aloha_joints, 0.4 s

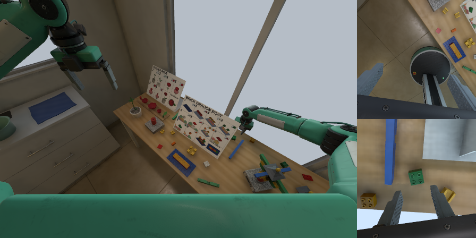R joints 64 51 -94 71 82 -62 -130, 620 -437 94, -1 0 -100, 46 89 0, 48. L joints 94 55 -65 113 105 -115 62, 491 285 578, 0 0 -100, 0 -100 0, 110. Torso joints 790. Base. Camera 133 -1 826, 64 0 -77, 0 -100 0
[1.644, 0.968, -1.129, 1.979, 1.824, -2.008, 1.077, 1.00, 1.120, 0.884, -1.646, 1.239, 1.430, -1.085, -2.267, 0.43, 0.790, 0.000, 0.000, 0.000]

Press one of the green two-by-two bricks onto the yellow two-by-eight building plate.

[1.644, 0.968, -1.130, 1.979, 1.824, -2.008, 1.077, 1.00, 1.086, 0.850, -1.658, 1.178, 1.430, -1.035, -2.284, 0.43, 0.790, 0.000, 0.000, 0.000]
